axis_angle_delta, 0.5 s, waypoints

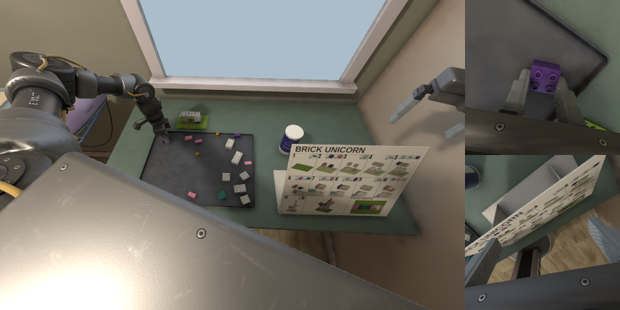R 543 -287 387, 0 0 -100, 0 -100 0, 110. L 459 529 22, 0 0 -100, 77 64 0, 30. Head 23 58. Camera 113 27 694, 48 20 -85, 39 -92 0

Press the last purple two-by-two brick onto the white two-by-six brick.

right position: 0.0 0.0 0.0
left position: 0.5 -0.1 3.0; rotation: 0.01 0.06 -1.00 1.0; gripper: 2.5
